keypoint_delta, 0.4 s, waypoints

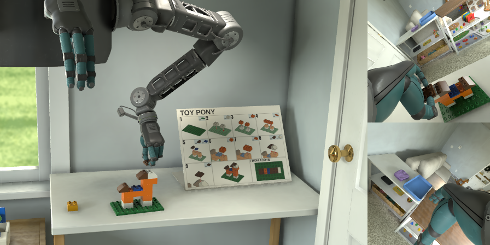R -178 180 958, 0 100 0, 41 0 -91, 96, tips 15 -12 123, 21 106 124, 4 106 125, -13 107 122. L -92 614 1722, 0 100 0, -40 0 92, 16, tips 17 -25 107, 18 -67 108, 6 -45 63, -10 -42 56. Base. Camera 1535, 1 26 97, 100 -3 0

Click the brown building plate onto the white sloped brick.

R500500500 L493510484507500485494500512t502479490i503520489m500500500r500500500 B500500500
